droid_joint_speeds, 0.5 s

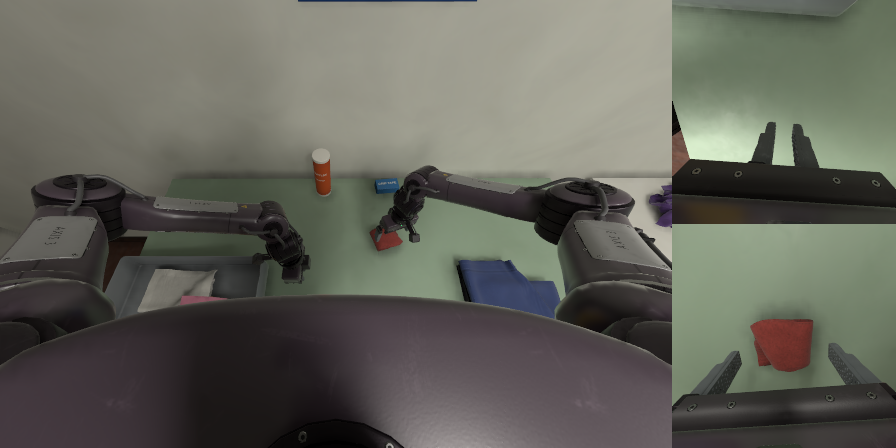R joints 63 36 -100 77 -59 -15 108, 472 -204 106, 1 0 -100, -35 94 0, 109. L joints 67 37 -111 107 -57 -23 64, 314 112 134, -6 -7 -100, 100 -1 -6, 20. Torso joints 931. Base. Head 0 62. Camera 120 0 842, 47 0 -88, 0 -100 0

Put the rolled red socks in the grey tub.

[-0.10, -0.20, -0.06, -0.39, 0.24, 0.07, -0.04, 0.00, 0.00, 0.00, 0.00, 0.00, 0.00, 0.00, 0.00, 0.82, 0.000, 0.000, 0.000, 0.000, 0.00, 0.00]
